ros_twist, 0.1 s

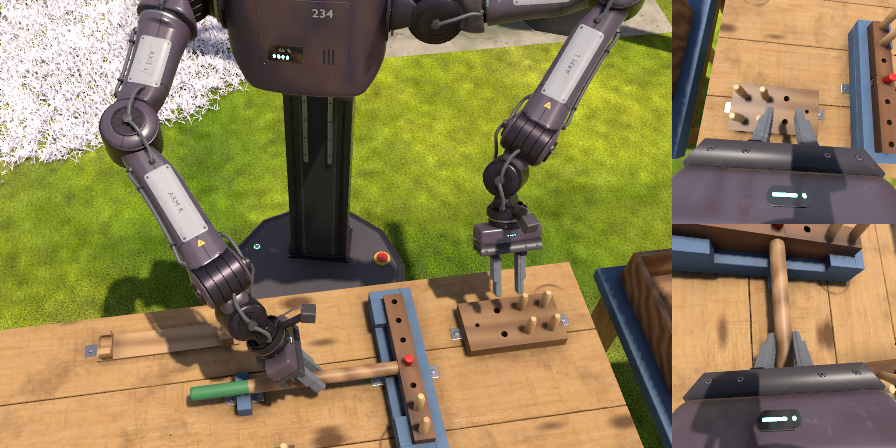R 612 76 42, 8 58 -81, 94 24 26, 23. L 429 403 105, 58 15 -80, 25 -97 0, 30. Camera 1174 151 1250, -60 -5 -80, -10 99 1

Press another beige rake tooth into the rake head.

right_twist: {linear: {x: 0.000, y: 0.000, z: 0.000}, angular: {x: 0.00, y: 0.00, z: 0.00}}
right_gripper: {position: 0.000}
left_twist: {linear: {x: -0.079, y: 0.064, z: -0.022}, angular: {x: 0.00, y: 0.00, z: 0.00}}
left_gripper: {position: 0.030}
